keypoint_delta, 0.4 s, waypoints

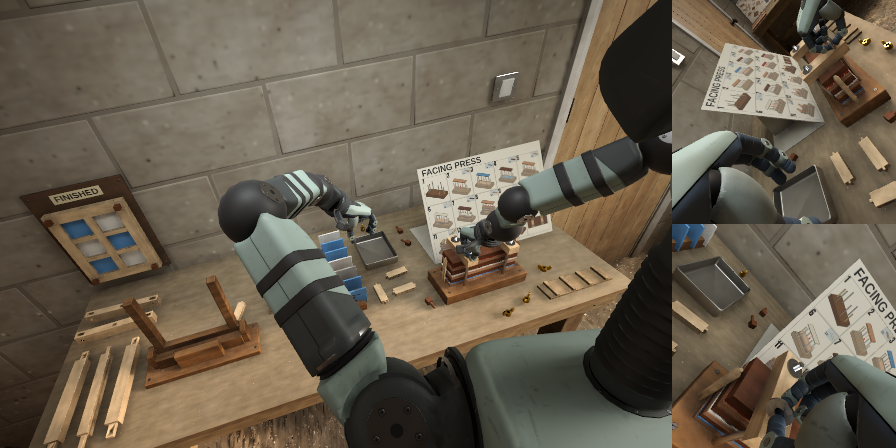R 267 627 635, 0 100 1, -10 -1 99, 0, tips 14 31 91, 16 43 92, 5 36 63, -9 34 55. L 1 560 675, 0 100 0, -82 0 -57, 41, tips 13 -12 105, 20 -66 105, 5 -66 105, -8 -34 55. Base. Camera 779, -7 61 79, 99 12 0

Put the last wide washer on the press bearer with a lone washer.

R495493500t501502498i501497498m500500495r500500498 L500500500496500498504500503t500500500i500500500m500500500r500500500 B500500500
